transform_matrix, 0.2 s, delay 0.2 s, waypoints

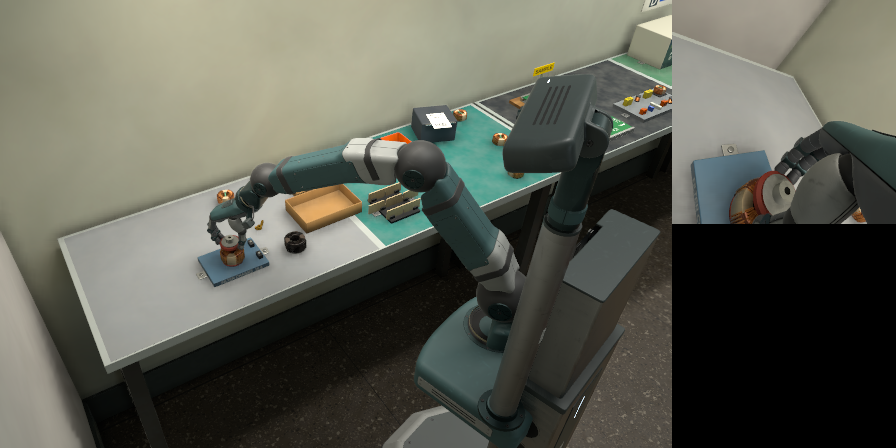R 666 256 898, 0 0 -100, 93 36 0, 45, tips 16 15 124, 21 75 125, 4 75 125. Base. Camera -267 864 1868, 52 -56 -64, -73 -69 0
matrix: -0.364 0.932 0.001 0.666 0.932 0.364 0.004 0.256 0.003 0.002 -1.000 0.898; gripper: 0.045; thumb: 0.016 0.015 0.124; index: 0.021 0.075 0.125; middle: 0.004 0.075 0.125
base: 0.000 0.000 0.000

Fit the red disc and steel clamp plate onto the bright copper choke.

matrix: -0.361 0.933 0.002 0.666 0.933 0.361 0.002 0.256 0.001 0.002 -1.000 0.883; gripper: 0.030; thumb: 0.016 0.029 0.122; index: 0.021 0.066 0.124; middle: 0.004 0.069 0.124
base: 0.001 0.000 0.000
